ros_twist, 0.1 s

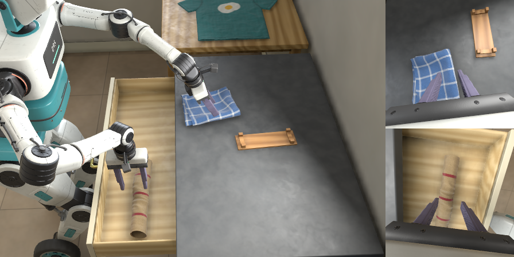R 391 -284 744, 4 0 -100, -100 -1 -4, 68. L 677 8 830, 40 15 -90, 19 -98 -7, 50. Base. Camera 600 -1196 1962, 0 70 -72, 100 -1 -1

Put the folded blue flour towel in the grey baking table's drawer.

right_twist: {linear: {x: 0.000, y: 0.000, z: 0.000}, angular: {x: 0.00, y: 0.00, z: 0.00}}
right_gripper: {position: 0.068}
left_twist: {linear: {x: 0.005, y: -0.005, z: -0.080}, angular: {x: 0.00, y: 0.00, z: 0.00}}
left_gripper: {position: 0.050}
cmd_vel: {linear: {x: 0.000, y: 0.000}, angular: {z: 0.00}}
